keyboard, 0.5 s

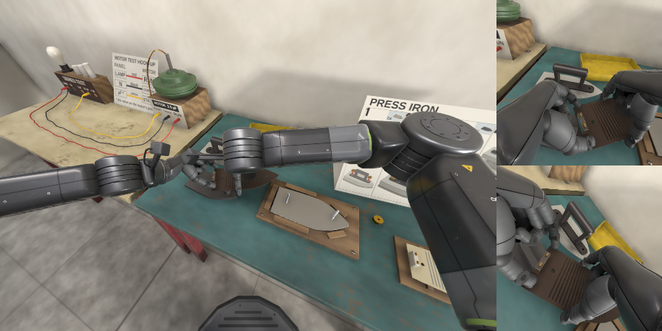R -28 393 319, 0 100 0, -4 0 100, 60, tips 14 -3 125, 16 98 126, 7 45 63, -11 43 56, -22 41 51. L -105 381 318, 70 71 3, 3 1 -100, 36, tips 15 -11 125, 15 -81 126, 6 -44 73, -10 -40 64, -22 -39 58. Base. Head 0 37. Camera 479, 0 73 68, 100 0 0

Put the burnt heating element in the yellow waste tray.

R> r3 w1 x15 L> a16 r17 s1 middle 0 0 1 ring 0 0 1 little 1 0 1
